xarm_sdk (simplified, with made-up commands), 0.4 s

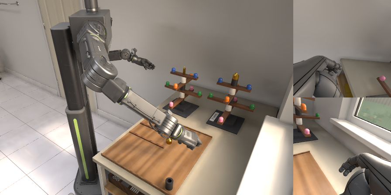R 475 -486 137, 7 40 -91, 98 -18 0, 50, tips 13 8 105, 20 70 105, 5 71 105, -8 34 55, -18 33 49. L 370 258 200, 61 -61 -51, -63 -76 15, 81, tips 13 10 103, 18 -89 104, 3 -90 105, -11 -90 102, -24 -88 86. Base. Camera 257 -1151 742, 5 87 -49, 100 -6 -1
right.set_servo_cartesian([475.0, -485.9, 136.6, -179.8, -24.3, 79.3])
right.set_gripper_position(528)
right.move_thumb(12.7, 7.7, 104.5)
right.move_index(19.6, 70.2, 105.3)
right.move_middle(5.3, 70.6, 105.0)
right.move_ring(-8.5, 34.2, 55.1)
right.move_little(-18.2, 33.2, 49.5)
left.set_servo_cartesian([370.2, 258.2, 200.4, 163.1, -58.0, -25.5])
left.set_gripper_position(850)
left.move_thumb(12.7, 10.3, 103.3)
left.move_index(17.7, -89.1, 104.2)
left.move_middle(3.3, -89.5, 105.2)
left.move_ring(-10.5, -90.1, 102.1)
left.move_little(-23.6, -87.9, 85.7)
base.move(0.0, 0.0, 0.0)

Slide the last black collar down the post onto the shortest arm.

right.set_servo_cartesian([413.6, -573.8, 102.7, -179.7, -26.4, 64.6])
right.set_gripper_position(527)
right.move_thumb(12.8, 7.5, 104.5)
right.move_middle(5.3, 71.4, 105.9)
right.move_ring(-8.5, 34.3, 54.7)
right.move_little(-18.0, 33.3, 49.6)
left.set_servo_cartesian([370.1, 258.2, 200.4, 163.1, -58.0, -25.5])
